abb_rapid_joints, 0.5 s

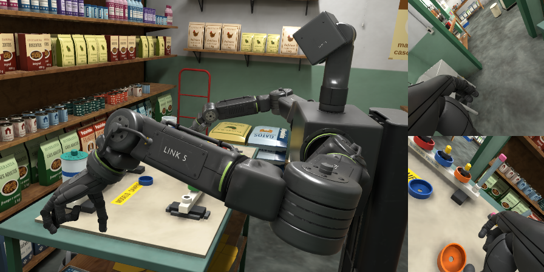R joints 103 82 -117 91 79 -42 25, 522 -500 110, -1 3 -100, 99 -16 -1, 28, tips 13 11 91, 13 68 91, 5 36 62, -8 33 56, -18 32 50. L joints 126 76 -115 104 77 -68 41, 529 408 265, 0 0 -100, -98 -21 0, 69, tips 13 2 105, 20 -80 105, 5 -80 105, -8 -33 55, -18 -33 50. Torso joints 752. Base. Camera 242 923 598, 14 -95 -28, -99 -16 5
T_ROB_R: MoveAbsJ [103.5,82.4,-116.7,90.6,78.8,-41.8,24.6], vmax, fine, tool0;
T_ROB_R: g_MoveTo 28.3;
T_ROB_R: Set_thumb [12.9,11.1,90.5];
T_ROB_R: Set_index [13.3,67.6,91.5];
T_ROB_R: Set_middle [5.0,36.5,61.9];
T_ROB_R: Set_ring [-8.4,33.5,55.8];
T_ROB_R: Set_little [-18.1,32.4,49.7];
T_ROB_L: MoveAbsJ [125.9,76.3,-115.4,103.6,76.5,-68.2,41.2], vmax, fine, tool0;
T_ROB_L: g_MoveTo 69.2;
T_ROB_L: Set_thumb [13.1,1.8,104.5];
T_ROB_L: Set_index [20.1,-80.1,105.2];
T_ROB_L: Set_middle [5.1,-79.8,105.3];
T_ROB_L: Set_ring [-8.0,-33.4,55.5];
T_ROB_L: Set_little [-17.7,-32.6,49.9];
Set_torso [752.0];
Set_base [0.0,0.0,0.0];

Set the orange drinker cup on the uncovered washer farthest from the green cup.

T_ROB_R: MoveAbsJ [99.8,78.7,-117.9,86.8,76.6,-37.2,26.7], vmax, fine, tool0;
T_ROB_R: g_MoveTo 28.8;
T_ROB_R: Set_thumb [12.9,11.3,90.5];
T_ROB_R: Set_index [13.2,67.7,91.5];
T_ROB_R: Set_middle [5.0,36.5,61.7];
T_ROB_R: Set_ring [-8.5,33.4,55.8];
T_ROB_R: Set_little [-17.7,32.4,48.9];
T_ROB_L: MoveAbsJ [125.9,76.3,-115.4,103.6,76.6,-68.2,41.1], vmax, fine, tool0;
T_ROB_L: g_MoveTo 69.0;
T_ROB_L: Set_thumb [13.1,1.1,104.5];
T_ROB_L: Set_index [20.0,-79.6,105.1];
T_ROB_L: Set_ring [-8.1,-34.1,54.8];
T_ROB_L: Set_little [-17.5,-32.6,50.0];
Set_base [0.0,-0.1,0.0];
